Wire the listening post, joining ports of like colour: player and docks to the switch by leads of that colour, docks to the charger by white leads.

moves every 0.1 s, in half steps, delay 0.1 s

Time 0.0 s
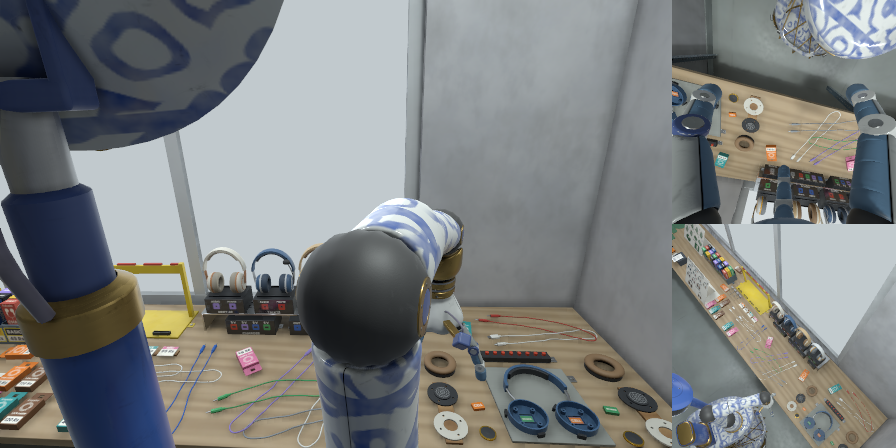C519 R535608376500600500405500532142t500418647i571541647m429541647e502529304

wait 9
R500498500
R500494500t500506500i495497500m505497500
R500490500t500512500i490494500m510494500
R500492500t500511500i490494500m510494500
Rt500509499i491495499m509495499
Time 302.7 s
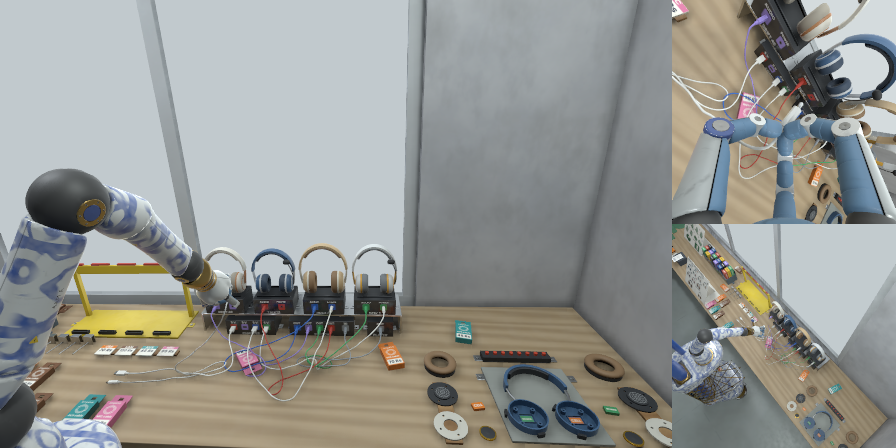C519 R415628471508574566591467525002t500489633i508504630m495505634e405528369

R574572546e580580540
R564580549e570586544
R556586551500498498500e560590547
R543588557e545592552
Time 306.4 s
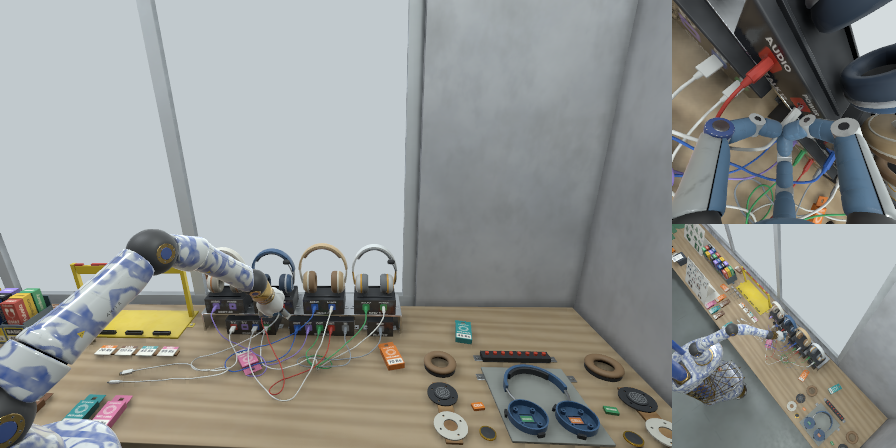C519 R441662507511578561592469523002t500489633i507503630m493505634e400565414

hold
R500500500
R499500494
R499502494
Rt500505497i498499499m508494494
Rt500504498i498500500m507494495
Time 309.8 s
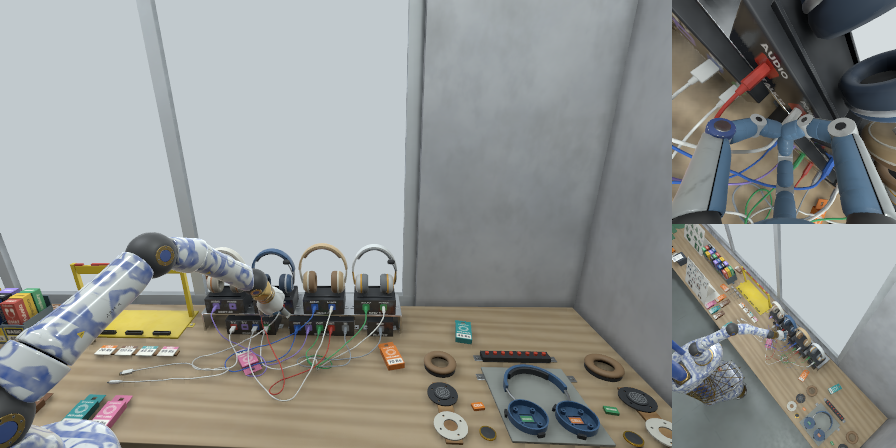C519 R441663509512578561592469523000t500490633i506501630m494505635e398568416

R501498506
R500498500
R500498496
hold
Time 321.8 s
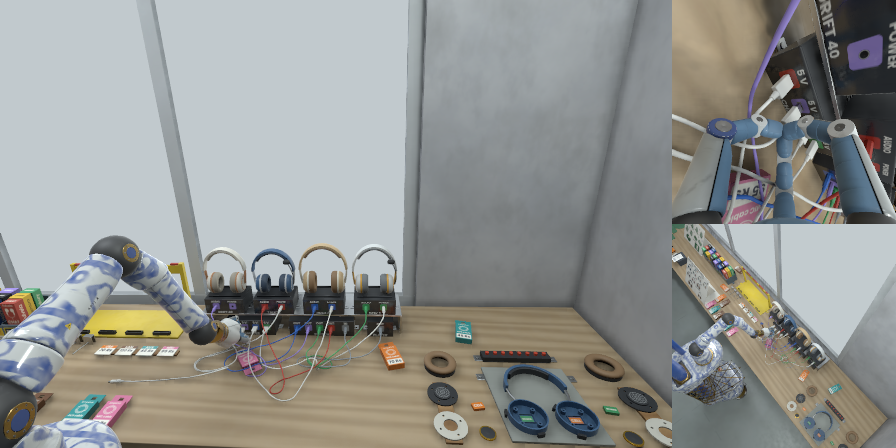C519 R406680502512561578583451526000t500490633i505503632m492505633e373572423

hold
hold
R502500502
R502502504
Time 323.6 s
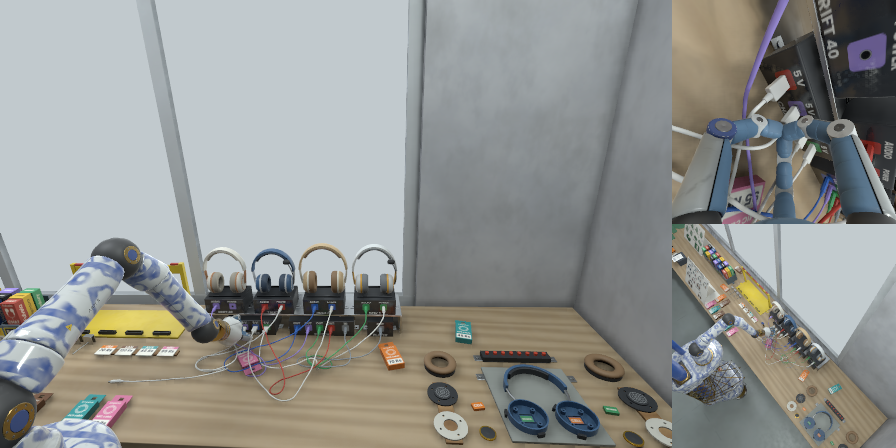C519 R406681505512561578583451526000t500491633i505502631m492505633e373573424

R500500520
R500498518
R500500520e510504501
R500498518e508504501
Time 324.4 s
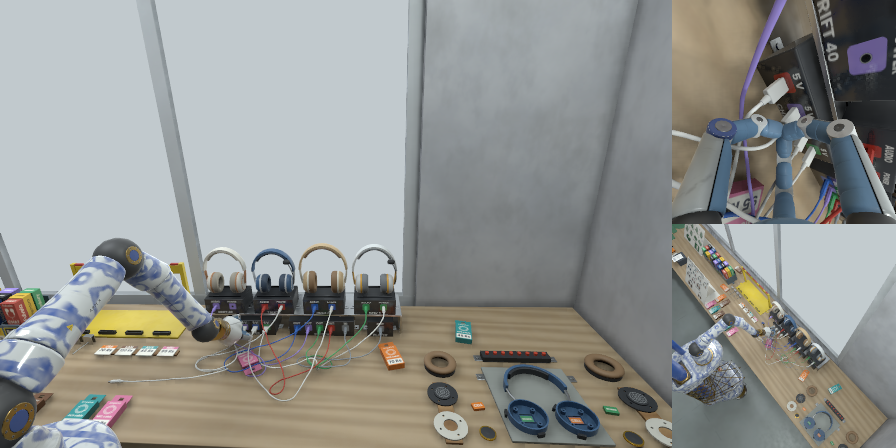C519 R406681505512561578583451526000t500491633i505502631m492505633e374573424

R500498500
hold
Rt500516487i483490483m521488480
Rt500517486i481489481m522487478
R500498500
R500498498
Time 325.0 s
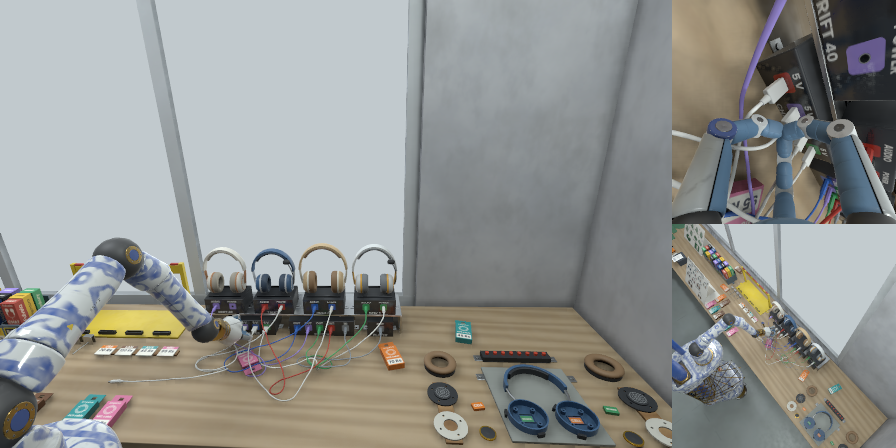C519 R406681505512561578583451526000t500491633i505503631m492505633e373573424

R499498494
Rt500514489i484491486m519489483
hold
Rt500516487i482490483m521487480
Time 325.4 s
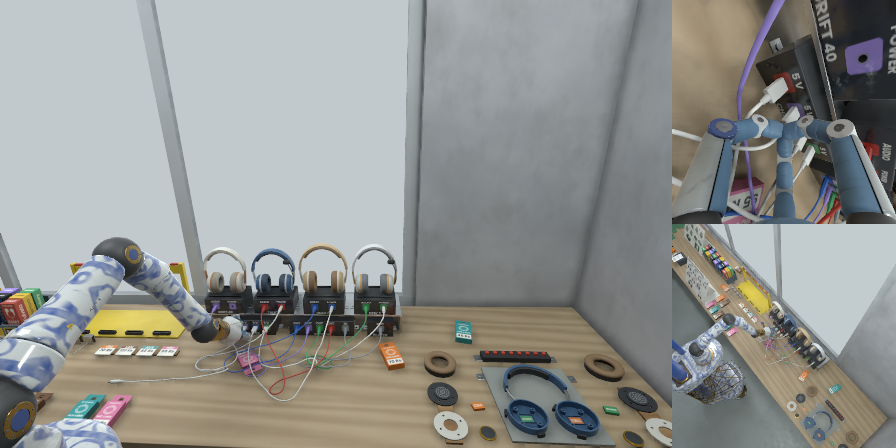C519 R406680505512561578583450526000t500491633i505503632m493505634e373573424

Rt500517485i480489480m522486477
Rt500516487i482490483m520487480
Rt500513490i485492487m517489484
hold
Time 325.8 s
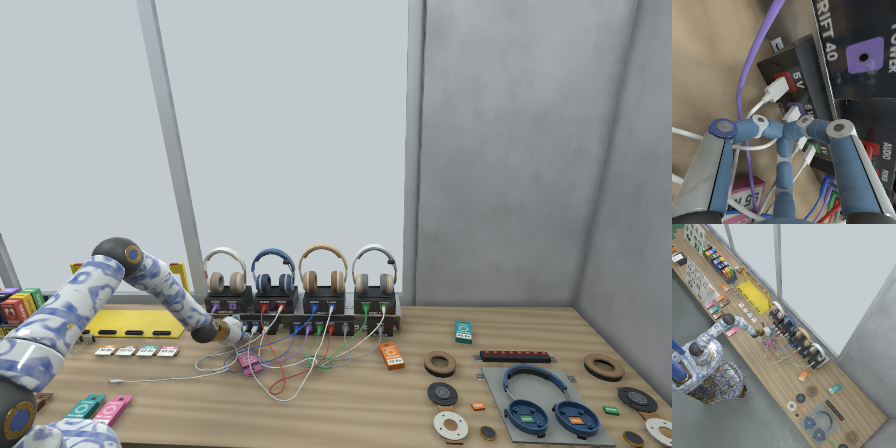C519 R406680504512561578583451526000t500492633i505502632m493505633e373573423

Rt500510493i488493490m514491489
R500494496t500508494i490495491m512492490
R499482488t500501497i498499496m504497495
R494464474500498500500t500493499i508505499m494503498
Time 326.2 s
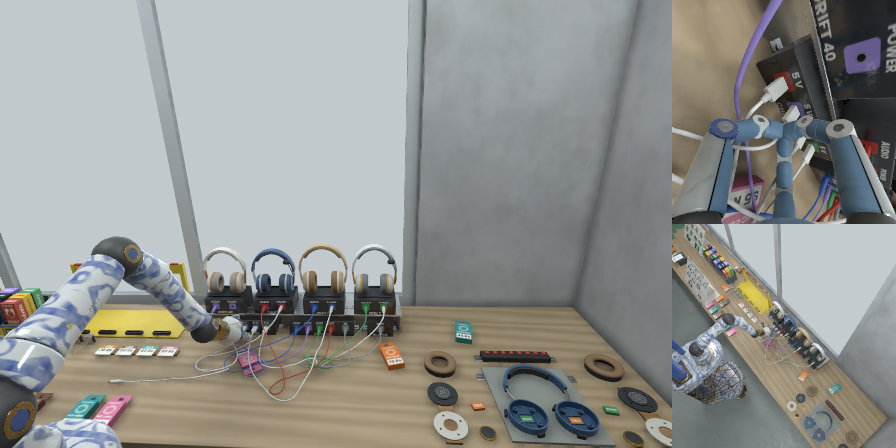C519 R406680504512561578583451526000t500492633i505502632m493505633e373572423

R485440459498494502500t500490501i511507501m490505500
R470426452494480502500t500491501e520412456
R457414445488462503500
R445414442484448503500i502501500
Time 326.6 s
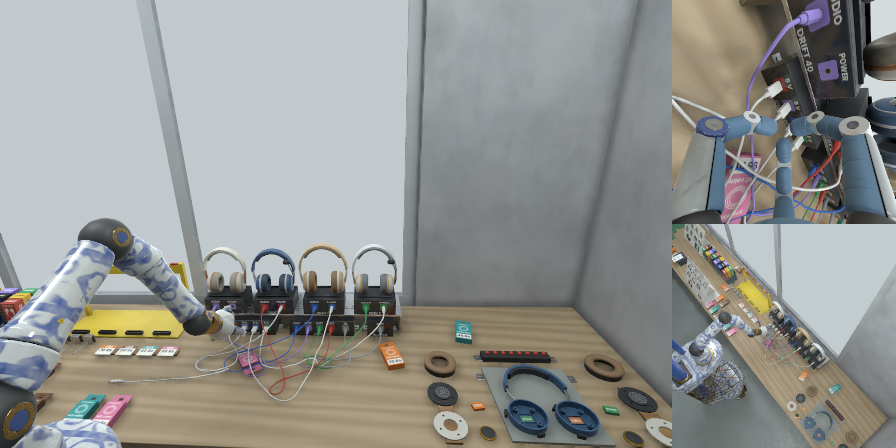C519 R401667496504563578580452535018t500482633i515508633m485508632e374560418

R433422443482440502500
R425438448480434500500
R422456452480434498500
R420472457482434496500
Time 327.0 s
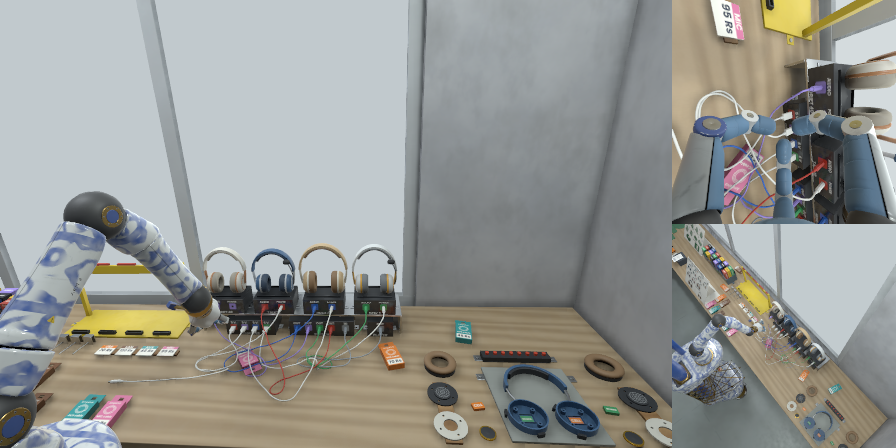C519 R386653484474571565558458570021t500481633i516509632m484509633e382542404

R414486459481434494500
R412498459481434492500
R412510461483434489500
R408522461485432489500
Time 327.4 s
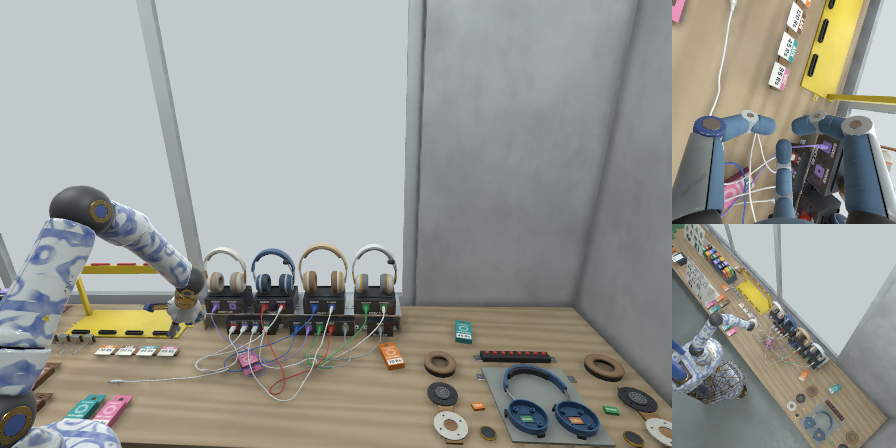C519 R368651475454580539518465592021t500481633i516509632m484509633e379539401

R404532460487434487500
R402544460489438485500
R402558458491442485500e436534531
R412566461493456489500e442538531
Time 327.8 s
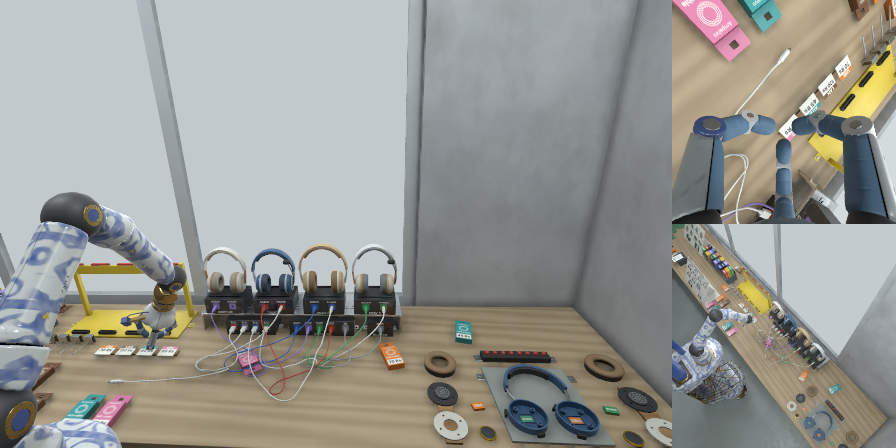C519 R348658466452587510471473592021t500481633i516509632m484509633e370543406

R427568468498474494500e458536526
R448560476500488498500
R465550485
R479534494
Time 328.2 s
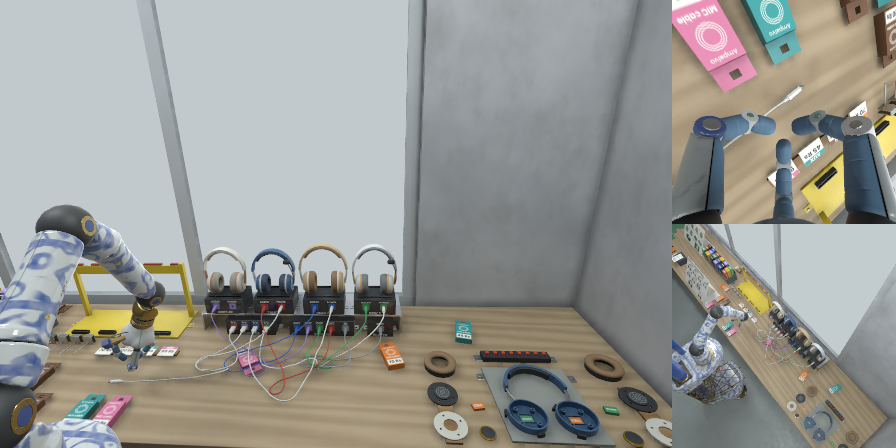C519 R334673459454589500454477586021t500481633i516509632m484509633e360552413

hold
R498502500500500500500
hold
hold
R482518502500494500500
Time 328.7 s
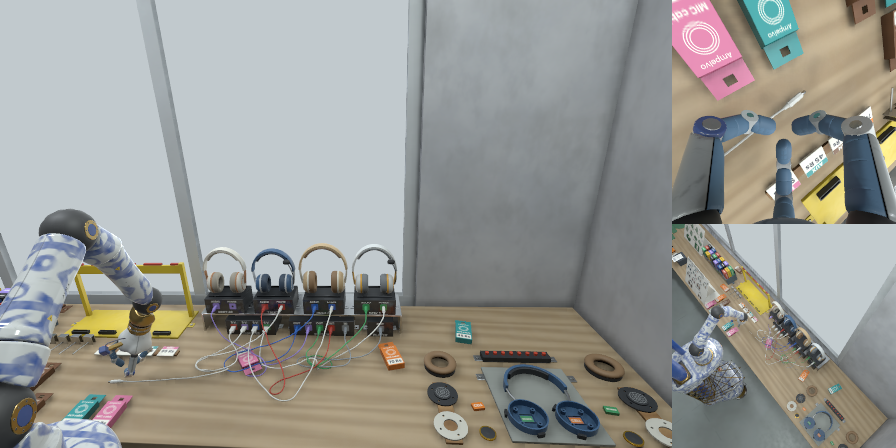C519 R332675459454589500454477586021t500481633i516509632m484509633e360553414

R466540501500488500500
R456556502500484500500
R460556501500486500500
R474548500
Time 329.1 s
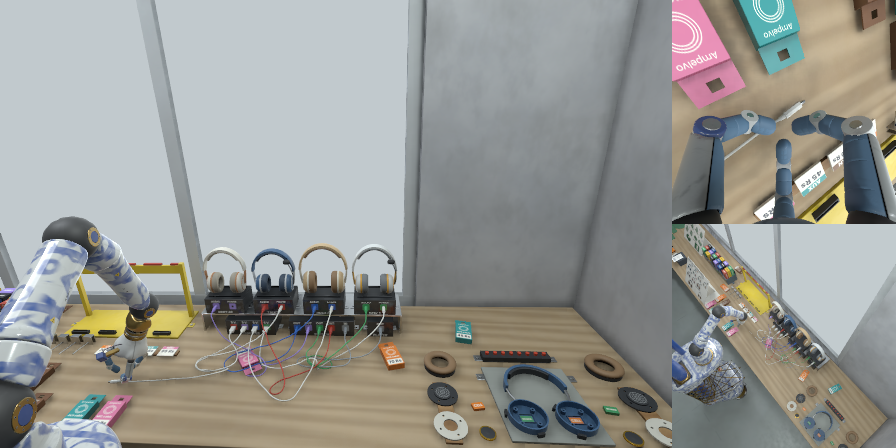C519 R327682459455589496448477583021t500481633i516509632m484509633e357559417

R486538501
R494520501
hold
hold
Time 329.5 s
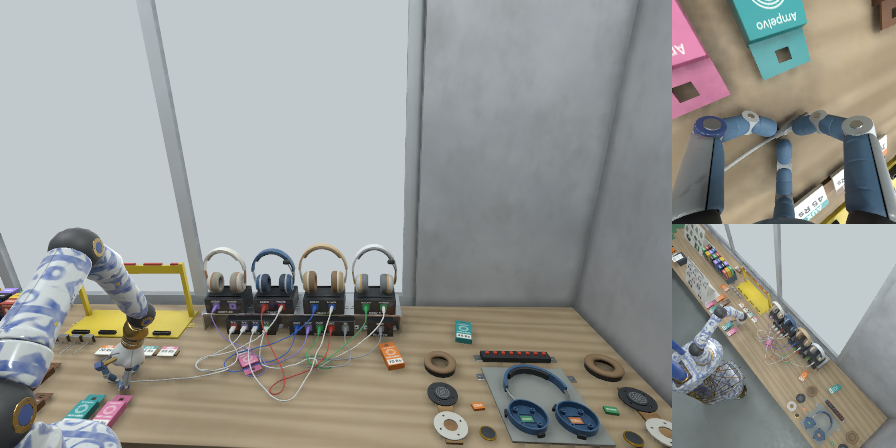C519 R323689459455589495446477581019t500483631i516509632m485509631e355565420

Rt500503502i496498501m502498502
hold
Rt500503502m502498502
R500512498t500503501i496498501m503498501
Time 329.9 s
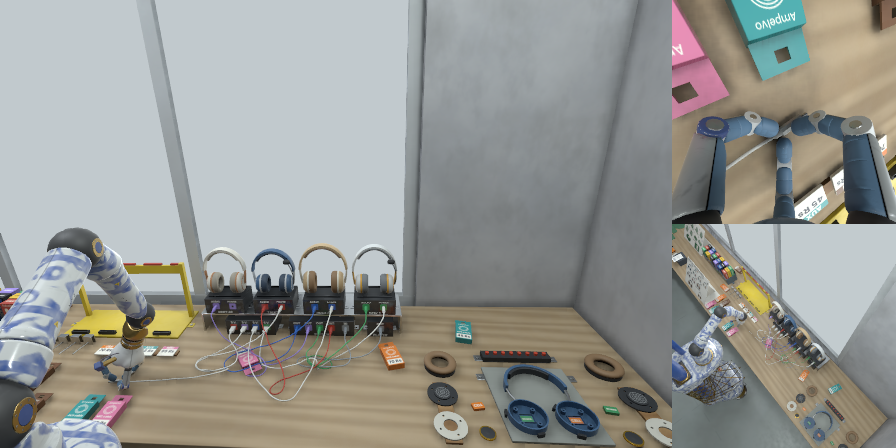C519 R323689459455589495446477581015t500485632i515508632m487508632e355565420

Rt500503501m503498501
Rt500499500
Rm499500500
Rt500498500
hold
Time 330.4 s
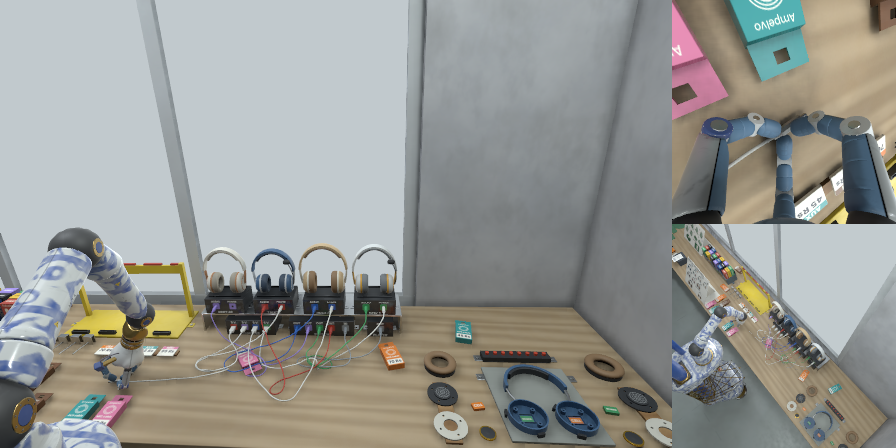C519 R322689459454589495446477581011t500487632i515508631m490506632e355565420

Rt500500501i500500501m501499500
Rt500502499i496498499m504497498
hold
R502506500t500502499
R502496500i495497498m505497497
R500488500t500503498i496498499m505496496
R500480500t500504498m506496496
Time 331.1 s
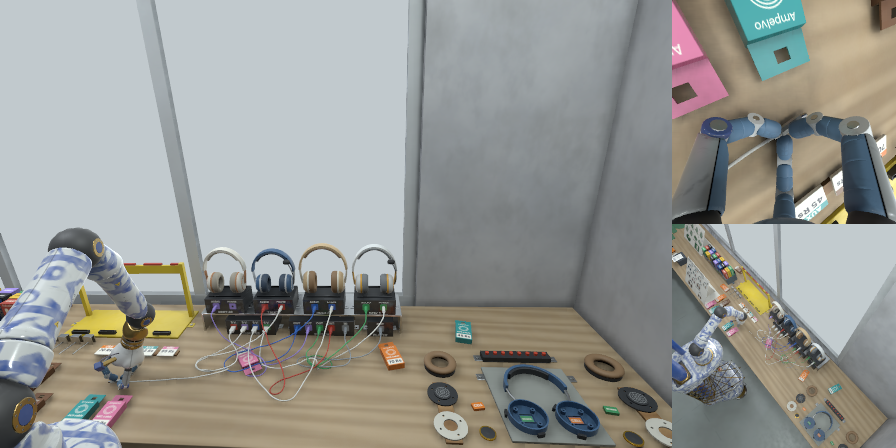C519 R323688459455589495446477581007t500488631i511506629m492505631e355564419

R500474500i498499500m504496497
R500472500i498499500
R500470500t500503499m505496497
R500466500i498499500
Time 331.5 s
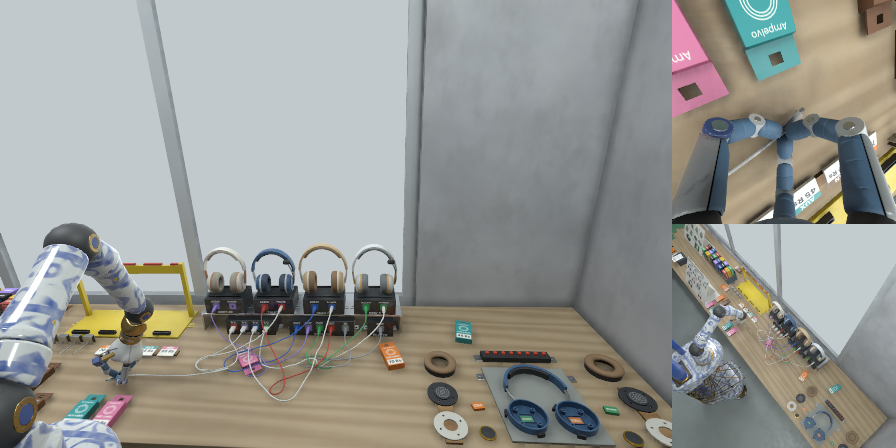C519 R323684459455589495446477581005t500489631i509505629m492505632e355561418

R500472500t500504498
R500484500
hold
Rt500504498i499499500m506495495
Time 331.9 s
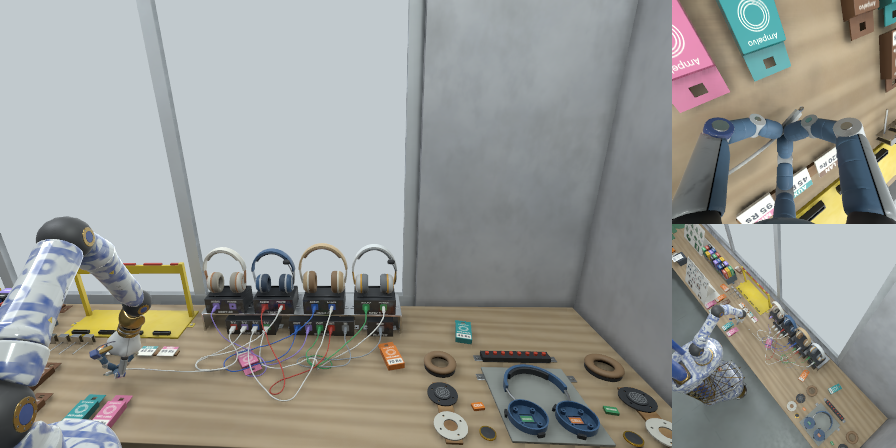C519 R323679459455589495446477581003t500489631i508504629m493506632e355557416

hold
hold
hold
R500502500
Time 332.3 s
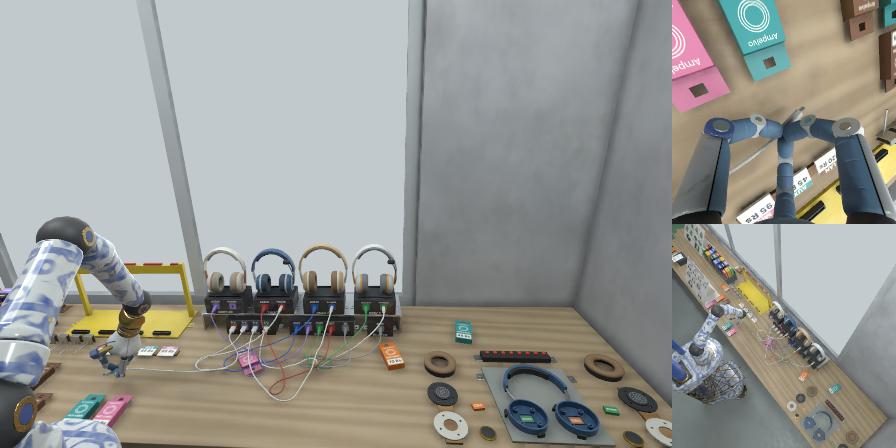C519 R323679459455589495446477581002t500490632i507504629m493506632e355557416

hold
hold
hold
R504476500e491482489
R510448499500502500500m505495496e492464477
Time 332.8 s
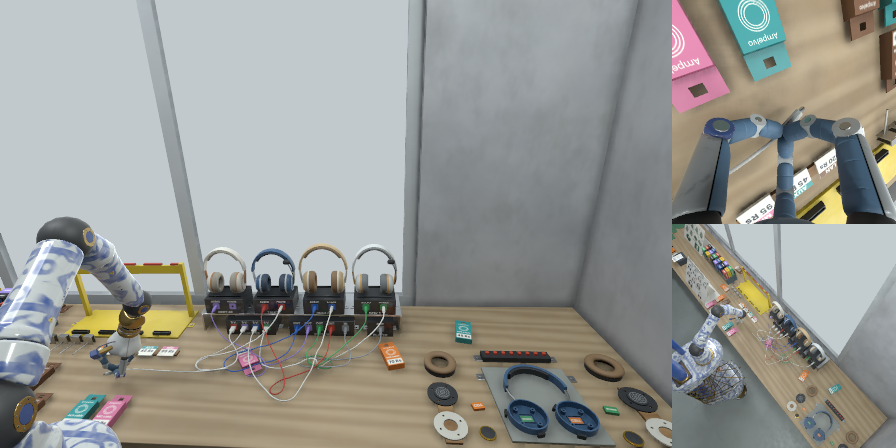C519 R323679459455589495446477581002t500490632i507504629m493506632e355558416

R520422498500512498500i500501501e501440462
R530406499500524496500t500503499
R542396498499538494500t500504498i499500500
R552396498499548492500m506495495
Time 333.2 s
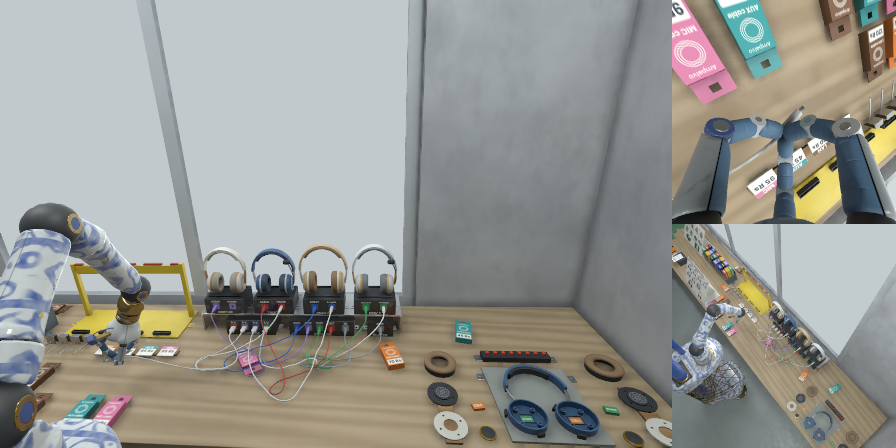C519 R327664459456590499453478585002t500490632i507504629m493506633e355546409

R562400497499558492500t500505497i498499499
R570404496497564492500
R576412496495566490500m507494495
R582420497495568492500
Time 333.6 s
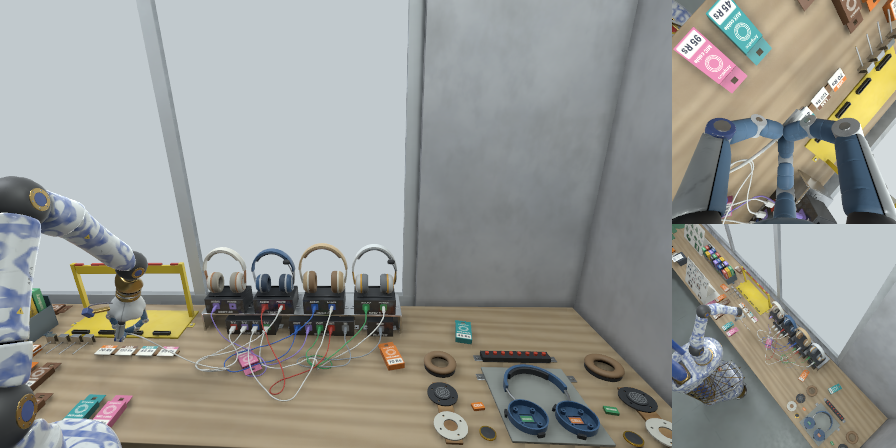C519 R339644459463592514488480597002t500490632i507504629m493506633e356530392

R584432501500568496500
R589442505504566502500
R591456508508564505500
R593470512513562507500
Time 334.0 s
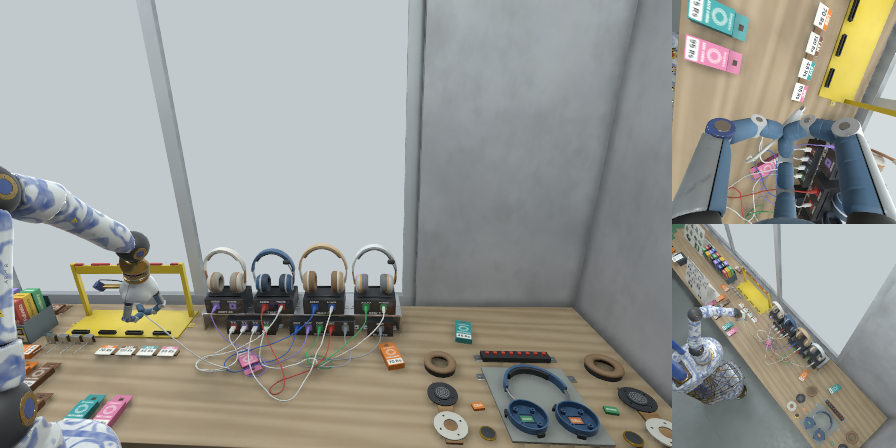C519 R357629459475593529535481592002t500490632i507503629m493506633e359522379

R594486520517562507500
R595504530518560504500
R592526544520558502500e509516533
R583548553520556500500e509528557
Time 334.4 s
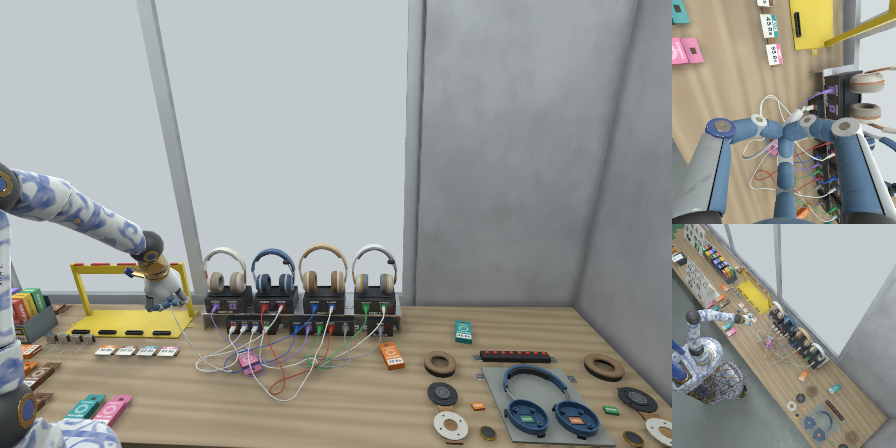C519 R377626463487587547572476565002t500490632i507503629m493506633e363521375

R563564561516548499500
R547574562512540499500e513548581
R532580568508524497500e494562591
R522584574
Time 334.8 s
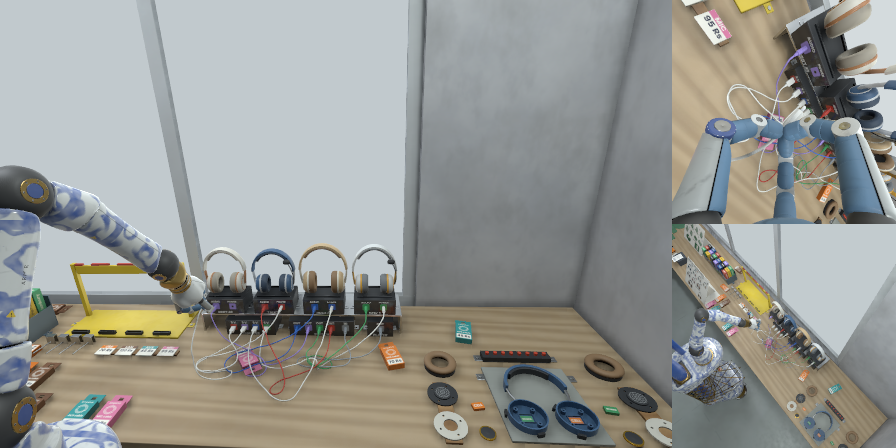C519 R392637476505582558590471534002t500490632i507503629m494506633e365528389

R513582581
R507580582
R503570578
R498556572
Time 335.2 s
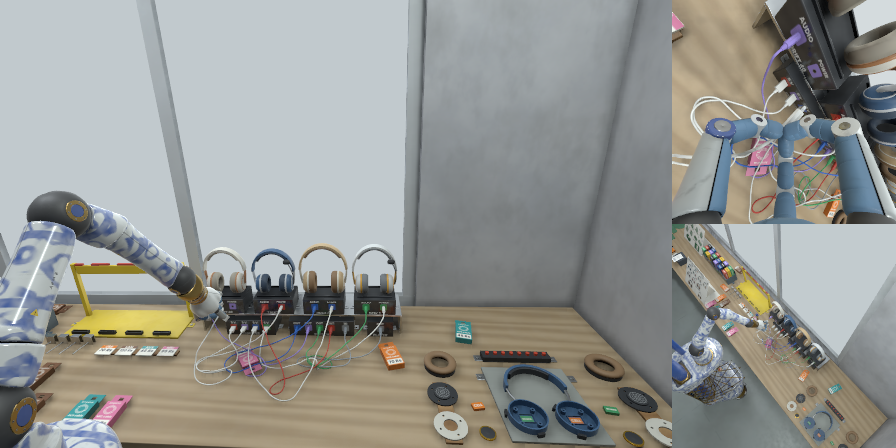C519 R396656493508581558591470529002t500490632i507503629m494506633e365548411

R499536562
R498520548
R497508530502498500500
R497502514t500504498i499500500m505494495
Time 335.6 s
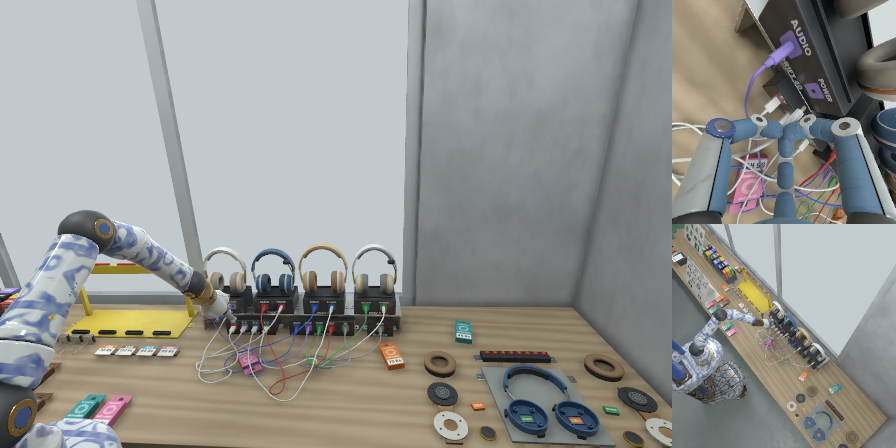C519 R396663504508581558591470529002t500490632i507503629m494506633e367555416

Rt500503498i500501501m504495496
hold
Rm505495496
hold
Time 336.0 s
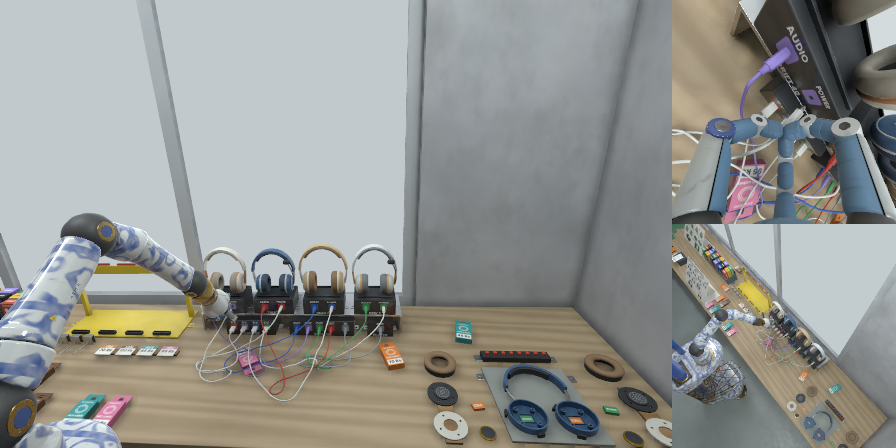C519 R396663506508581559591470529002t500490632i507504629m493506633e367556416

hold
R499498508
R495496514
R495494516
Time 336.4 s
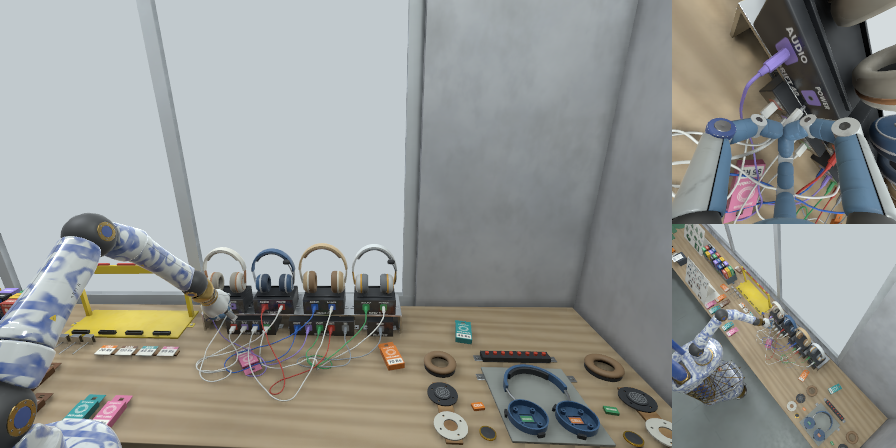C519 R396663506508580559591470529002t500490632i507504630m494506633e367557417

R495494514
R499500510
R502504506502500500500
hold
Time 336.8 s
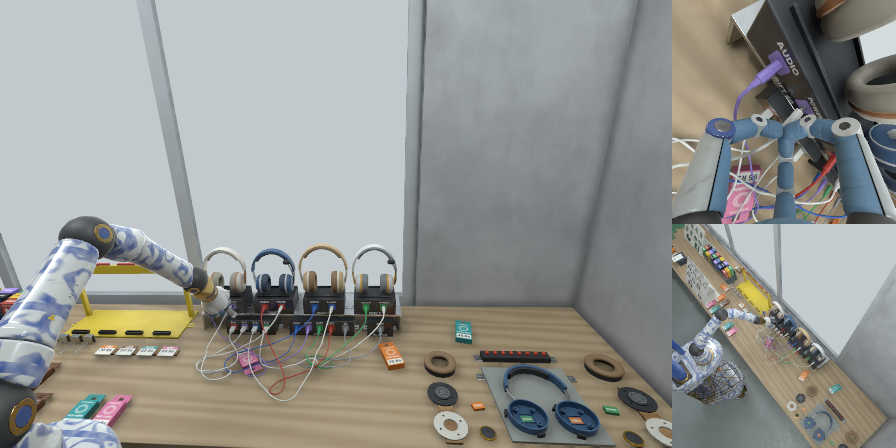C519 R395663509508581559591470529002t500490632i507504630m494506633e365558418

hold
hold
hold
hold
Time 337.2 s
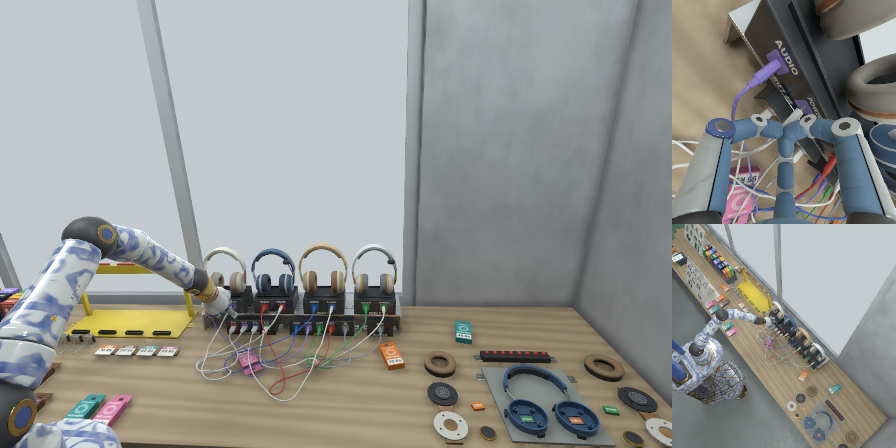C519 R396663509508580559591470529002t500490632i507504630m494506633e366558418

hold
R502500498
R504502500
hold
R502502502
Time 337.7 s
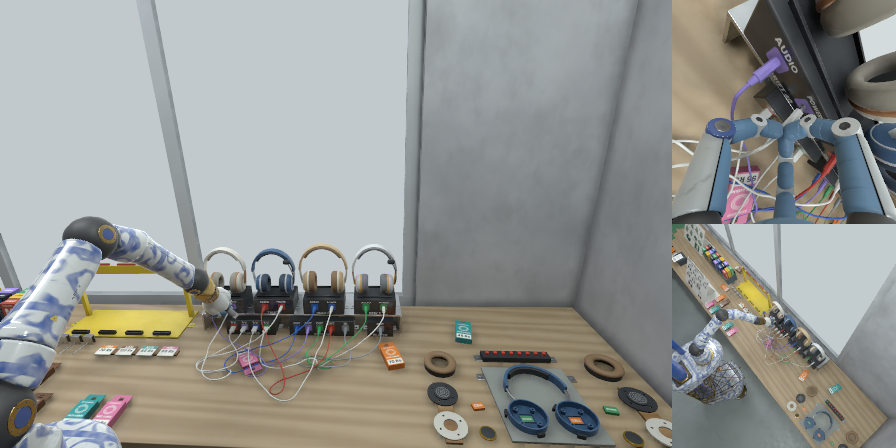C519 R396663509508580559591469529002t500490632i507504630m494506633e367558418

R502502502
R502502504
R501498506
R499498506
